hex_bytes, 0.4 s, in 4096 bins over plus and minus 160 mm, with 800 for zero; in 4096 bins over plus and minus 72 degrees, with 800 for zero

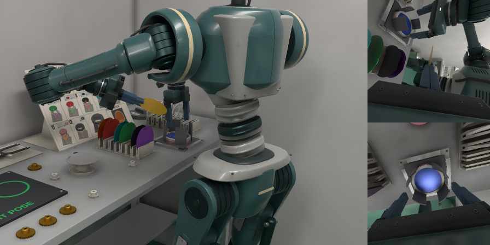R -3 446 1509, 10 99 -5, 51 0 86, 110. L -132 344 1365, 92 36 13, 38 -89 -23, 0. Base. Camera 533, 1 29 96, 100 -4 0

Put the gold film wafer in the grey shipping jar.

79B80C3DA7F68818020038887BB8787277F8769FFF800800800
